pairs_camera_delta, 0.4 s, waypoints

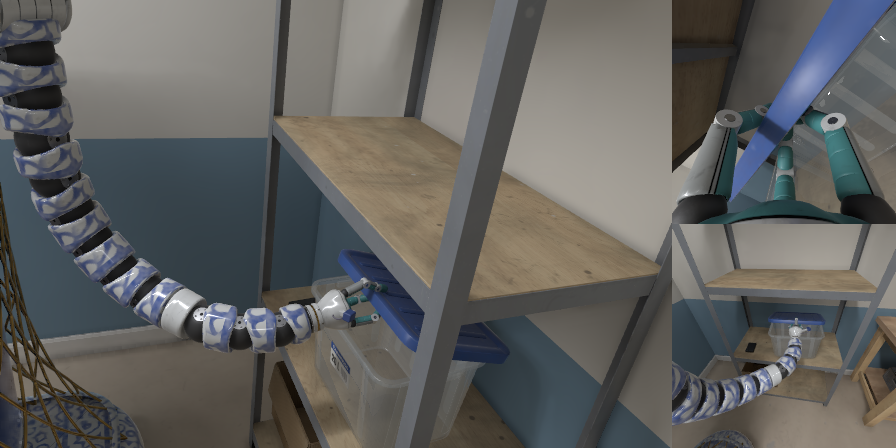R 102 158 1218, 91 -25 33, 5 86 51, 7, tips 0 -15 146, 6 7 143, -7 7 143. Camera 972, 11 -89 -44

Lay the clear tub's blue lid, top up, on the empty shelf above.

position x=-4 y=-12 z=-9 rotation rx=+2.5 ry=+3.3 rz=-6.1 grip=-7 thumb thumb_x=+0 thumb_y=+6 thumb_z=-4 index index_x=-2 index_y=-5 index_z=-2 middle middle_x=+2 middle_y=-5 middle_z=-2
